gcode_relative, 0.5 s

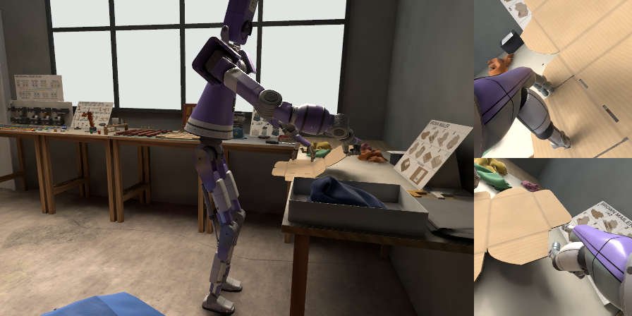R 613 -157 893, 14 20 -97, 54 80 24, 0, tips 31 78 96, 27 144 96, 6 40 64, -10 37 59. L 403 184 822, 1 0 -100, -100 4 -1, 88, tips 15 4 124, 24 -98 125, 6 -99 125, -10 -40 66. Base. Camera 427 -1576 1165, -22 96 -20, 97 23 2

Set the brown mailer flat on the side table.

T1 G91 G1 X-48.1 Y-9.0 Z61.9 A-5.4 B3.4 C15.4 S0.5
T1 M100 (index) -0.8 -1.4 1.0
T2 G91 G1 X2.5 Y17.1 Z-15.0 A0.0 B0.0 C0.0 S88.1
